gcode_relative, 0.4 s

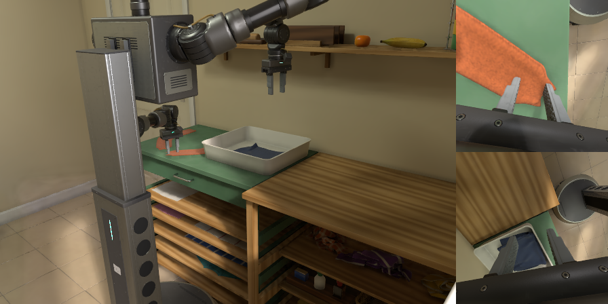R 432 -290 407, 0 0 -100, -98 21 0, 48. L 429 374 20, 0 0 -100, -94 34 0, 39. Base. Camera -795 -1186 704, 68 65 -34, 68 -73 -4

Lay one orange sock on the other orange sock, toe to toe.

T2 G91 G1 X0.1 Y0.0 Z-4.8
